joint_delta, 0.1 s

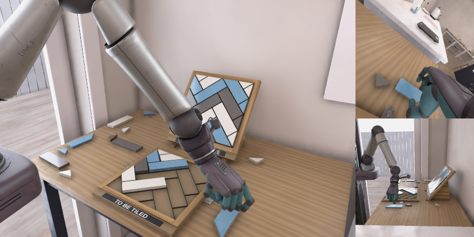R joints 52 47 0 98 107 -28 -66, 340 -470 34, 0 1 -100, -18 -98 -1, 30, tips 16 16 107, 16 78 108, 7 44 74, -10 40 66, -22 39 59. Torso joints 734. Base. Camera -192 -581 501, 84 38 -40, 41 -91 0

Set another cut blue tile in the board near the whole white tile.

R500509488498475517511499t500500500i500500500m500500500r500500500l500500500 B500500500
